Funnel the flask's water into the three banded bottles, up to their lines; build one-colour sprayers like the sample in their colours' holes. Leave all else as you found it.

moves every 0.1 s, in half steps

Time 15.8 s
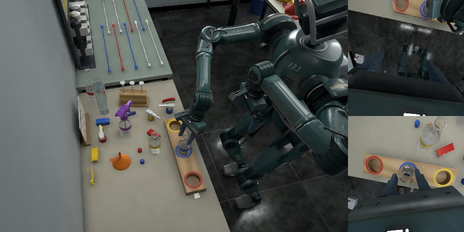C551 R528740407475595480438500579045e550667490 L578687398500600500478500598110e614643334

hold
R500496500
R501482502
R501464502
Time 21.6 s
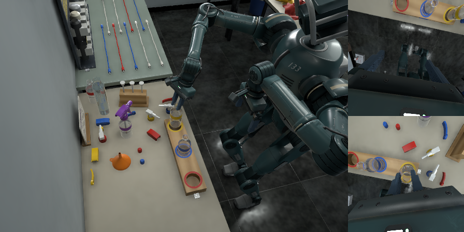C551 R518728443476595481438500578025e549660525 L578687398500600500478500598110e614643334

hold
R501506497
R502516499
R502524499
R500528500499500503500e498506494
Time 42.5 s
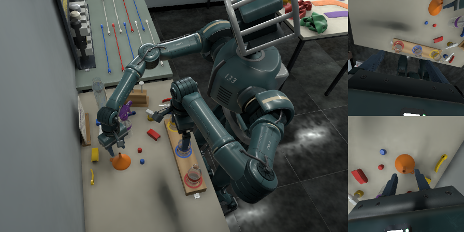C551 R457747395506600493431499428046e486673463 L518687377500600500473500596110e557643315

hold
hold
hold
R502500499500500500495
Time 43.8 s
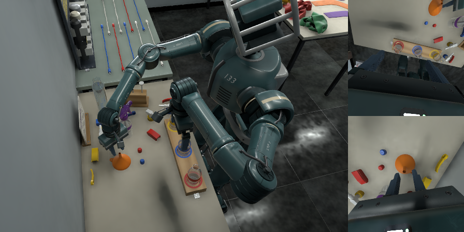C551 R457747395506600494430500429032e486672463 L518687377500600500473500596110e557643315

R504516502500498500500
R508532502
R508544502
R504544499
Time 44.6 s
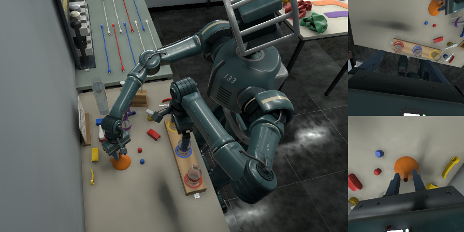C551 R458759395506600494431500428032e488679461 L518687377500600500473500596110e557643315

hold
hold
R501500502499500498477
hold
R500500500
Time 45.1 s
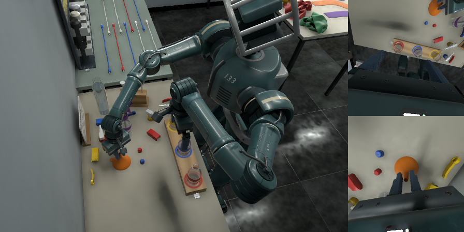C551 R458759395507600493431500428020e488679462 L518687377500600500473500596110e557643315

hold
hold
hold
R500500500501500502497
hold
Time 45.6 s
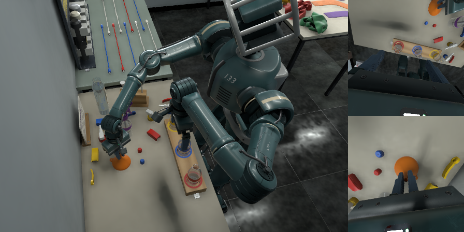C551 R458759395506600494431500428011e488679462 L518687377500600500473500596110e557643315

hold
hold
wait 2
R500480500 L492504498506494498500
R502454499497496499500 L481510496515486497500
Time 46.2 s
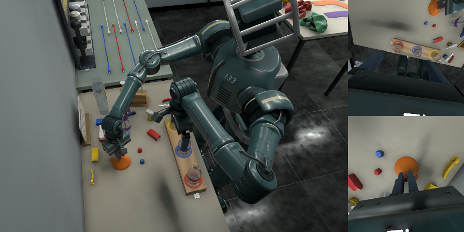C551 R458757395506600494431500428011e487678462 L517688377501600501471499596110e558644315

R508428502488480503500 L465520494529474493500
R519414504477460508500 L451528492540464488500
R528404506467444515500 L440532490547458481500
R535402506461436521500 L436534490549456477500
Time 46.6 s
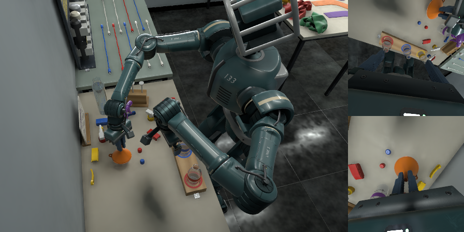C551 R462740396503598480452484414011e482667477 L507693375506595529448478583110e560653311

R538400506460432527500 L435534488552456473500
R539400508461432531500 L435532488551458468500e486542500
R539398508462434537500 L433530487548462463500e474538508
R538398506463436542500 L433530487547464462500
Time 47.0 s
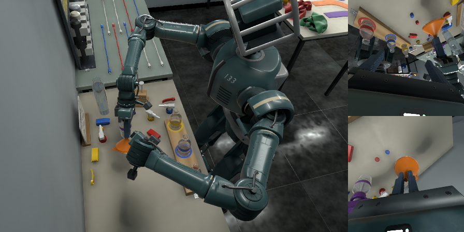C551 R470718398498588452505452412011e481659498 L493700372512575565420469551110e556662311

R537404504465440548500 L435528486548468456500
R532414498465444552500 L434528484547472454500
R521450474466448557500 L437526485544476454500
R506492451468452557500 L442522486540480456500
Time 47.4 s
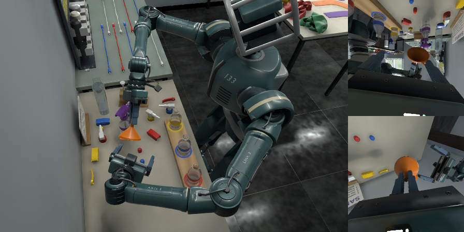C551 R477700396492569428558445440011e484659511 L479705369516543589404486524110e545674318

R498516446475464546500 L456516488530488466500
R496520457483478533500e493524483 L473510492517494479500
R499514477492490517500 L488504496508496490500
hold
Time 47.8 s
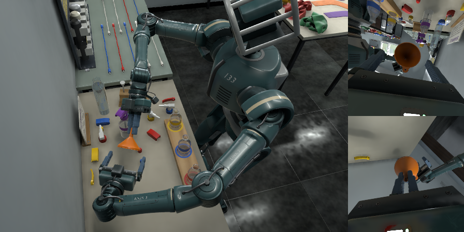C551 R476703387491557418581456460011e482664507 L473708367516526595401500517110e537680325

L500500500
hold
hold
hold
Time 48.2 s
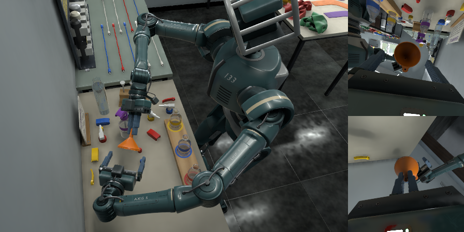C551 R476704387491557418580456460011e482665507 L473708367516526595401500516110e537680325

L499504513498502501496
L497506528
L499508539499502503496
L502510542499500503496
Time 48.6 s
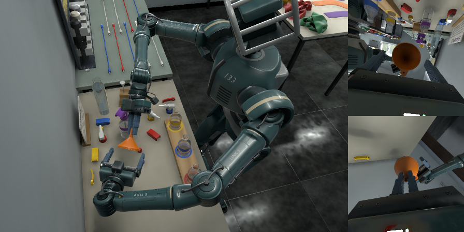C551 R476704387491557418580456460011e482664507 L472709372517527595402499517105e536680326

L505512540500500500496
L506510534500500500496
L504506524
L503504515
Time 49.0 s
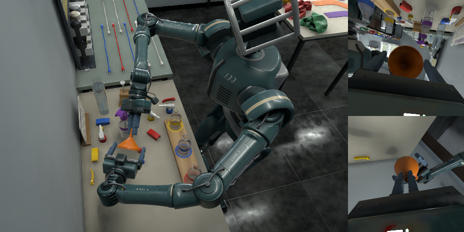C551 R476704387491557418580456460011e482664507 L473711379517527595402499518098e537682325

hold
hold
hold
L500500500500500500480
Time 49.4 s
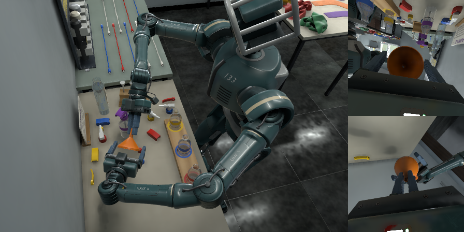C551 R476704387491557418580456460011e482664507 L473711380516527595402499517098e537682325

hold
hold
hold
hold
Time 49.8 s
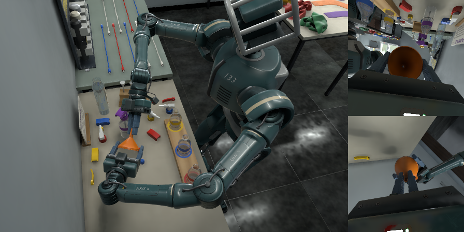C551 R476704387491557418580456460011e482664507 L473711380516527595402499517081e537682325

hold
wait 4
R500500500498500501540 L500500500500500500496
R500500500498500501540
R500500500500500500540
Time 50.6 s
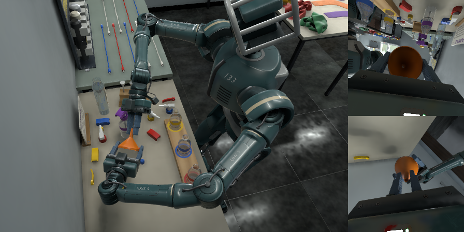C551 R476704387491556418580456460021e482665508 L473711380516527595402499517080e537682325

R500500500500500500540
R500500500500500500540
R500500500500500500540
R500500500500500500534
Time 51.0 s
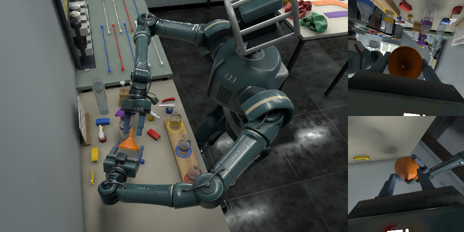C551 R476704387491556418580456460061e482665508 L473711380516527595402499517080e537682325

hold
hold
hold
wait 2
R502494506
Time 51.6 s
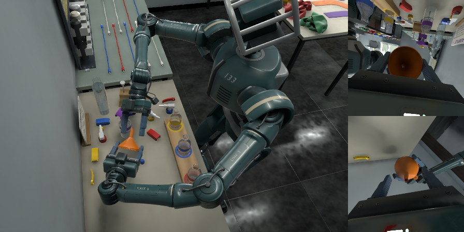C551 R476704387491556418580456460082e482665508 L473711380516527595402499517080e537682325

R503486519
R502474542499500498500
R497462564498504494500
R483464583495512482500
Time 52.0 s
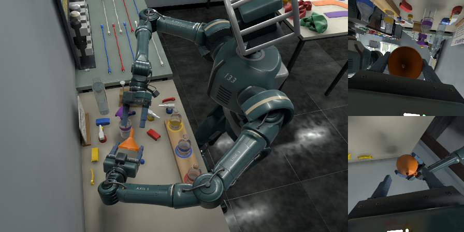C551 R476699396491556418579454460082e485663516 L473711380516527595402499517080e537682325

R462478598489522466500
R445492604485530452500 L500500500
R435498608483534446500
R434500607484532443500
